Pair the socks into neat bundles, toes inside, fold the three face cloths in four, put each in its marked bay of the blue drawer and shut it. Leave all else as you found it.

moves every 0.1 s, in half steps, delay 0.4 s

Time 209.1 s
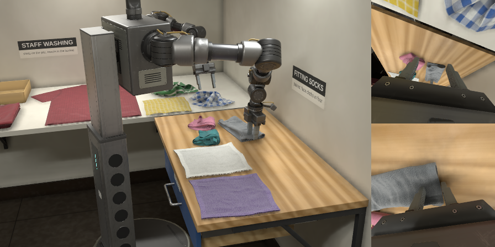C522 R570703705495599511539512409040e574595649 L524671796513591460595500531068e462589850

R497508501501500503493
R496506505503500503490
R495506509507500504490
R495506509508500502490
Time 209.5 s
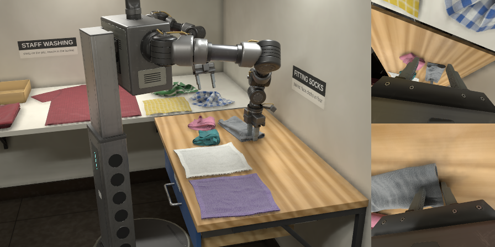C522 R570703705495599512539513409040e574595649 L524671796513591460595500531068e462589850

R495506509508500502490
R495504509505500504492
R495504509505500504500
R496504507506500502493
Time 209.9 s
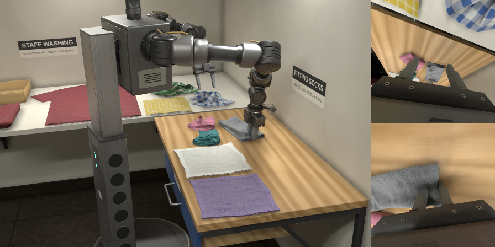C522 R570703706493599515539517409020e574596647 L524671796513591460595500531068e462589850

R496502505508500502493
R499504504505500504495
R499504504503500503495
hold
